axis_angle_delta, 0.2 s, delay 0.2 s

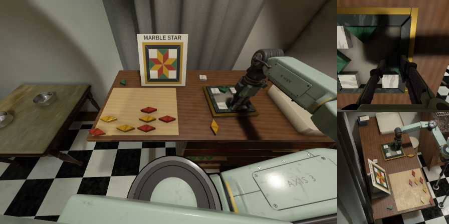R 672 -312 851, 0 0 -100, -99 -14 0, 35. Base. Camera 231 7 1302, 61 6 -79, 10 -100 0

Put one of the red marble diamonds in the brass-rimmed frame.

position: -0.2 0.3 1.1; rotation: 0.00 0.01 1.00 0.8; gripper: 4.8
